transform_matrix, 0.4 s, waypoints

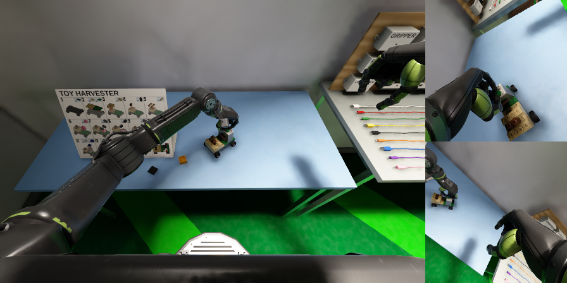R 401 -360 1173, -1 0 -100, 99 17 -1, 27, tips 15 17 124, 15 76 125, 6 43 74, -10 41 66, -21 39 60. L 563 -63 857, -2 3 -100, -52 86 4, 3, tips 17 -33 107, 19 -58 108, 6 -45 63, -10 -43 56, -22 -42 51. Base. Head 0 54. Camera 96 -3 1419, 59 0 -81, 0 -100 0
right matrix: -0.169 0.986 -0.009 0.401 0.986 0.169 0.003 -0.360 0.004 -0.008 -1.000 1.173; gripper: 0.027; thumb: 0.015 0.017 0.124; index: 0.015 0.076 0.125; middle: 0.006 0.043 0.074; ring: -0.010 0.041 0.066; little: -0.021 0.039 0.060
left matrix: -0.856 -0.516 -0.015 0.563 -0.516 0.856 0.034 -0.063 -0.004 0.037 -0.999 0.857; gripper: 0.003; thumb: 0.017 -0.033 0.107; index: 0.019 -0.058 0.108; middle: 0.006 -0.045 0.063; ring: -0.010 -0.043 0.056; little: -0.022 -0.042 0.051
base: 0.000 0.000 0.000
head: 0.001 0.943

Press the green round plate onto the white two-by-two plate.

right matrix: -0.169 0.986 -0.009 0.402 0.986 0.169 0.001 -0.359 0.003 -0.009 -1.000 1.173; middle: 0.006 0.043 0.073; ring: -0.010 0.041 0.065; little: -0.021 0.039 0.059
left matrix: -0.849 -0.528 -0.018 0.563 -0.528 0.848 0.036 -0.063 -0.004 0.040 -0.999 0.859; gripper: 0.000; thumb: 0.017 -0.036 0.105; index: 0.019 -0.053 0.106; middle: 0.006 -0.044 0.064; little: -0.021 -0.041 0.051
